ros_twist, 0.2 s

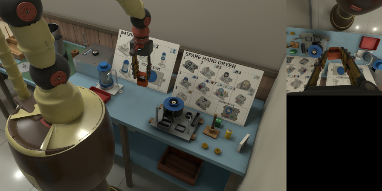R 429 -49 290, 0 1 -100, -34 94 0, 47. Base. Camera -236 -666 969, 55 50 -67, 66 -75 -2

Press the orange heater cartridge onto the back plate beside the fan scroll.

twist: {linear: {x: 0.021, y: -0.239, z: -0.005}, angular: {x: 0.03, y: -0.02, z: -0.22}}
gripper: {position: 0.036}
cmd_vel: {linear: {x: 0.000, y: 0.000}, angular: {z: 0.00}}
